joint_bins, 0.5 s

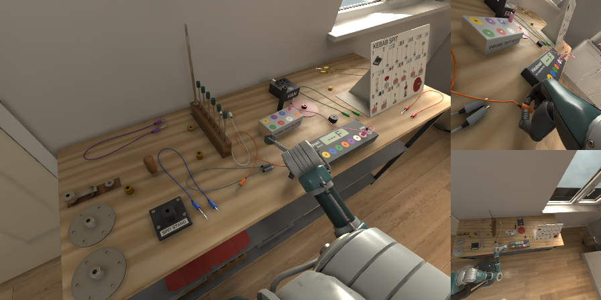R joints -18 32 22 124 3 -97 68, 345 -453 10, 5 1 -100, 26 -97 0, 1, tips 16 34 106, 19 55 108, 6 45 63, -10 43 56, -22 41 51. Torso joints 636. Base. Camera 118 -44 595, 57 -33 -76, -51 -86 0

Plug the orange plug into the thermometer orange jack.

129 128 128 127 128 128 128 0 128 128 128 128 128 128 128 128 128 128 128 128 128 128 128 128 128 128 128
